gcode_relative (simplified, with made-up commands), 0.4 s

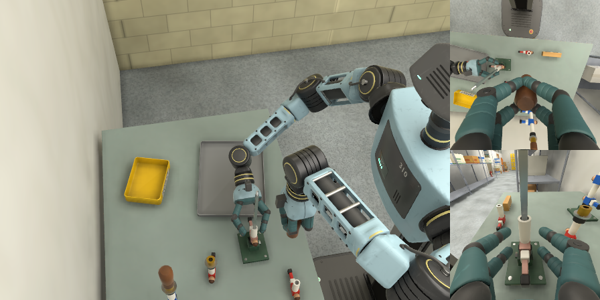R 430 -85 88, 0 94 -34, 100 0 0, 42, tips 18 -29 131, 19 29 131, -19 29 131, -19 -29 131. L 379 73 395, 0 0 -100, -7 100 0, 0, tips 21 3 127, 19 -8 130, -19 -5 128, -19 6 129. Base. Camera 615 596 1403, -9 -60 -80, -99 17 -1

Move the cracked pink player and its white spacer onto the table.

T1 G91 G1 X0.0 Y0.0 Z0.0 A0.0 B0.0 C0.0 S26.9
T1 M100 (thumb) 0.0 12.0 0.0
T1 M100 (index) 0.0 -12.1 0.1
T1 M100 (middle) 0.0 -12.9 -0.1
T1 M100 (ring) 0.0 12.9 -0.1
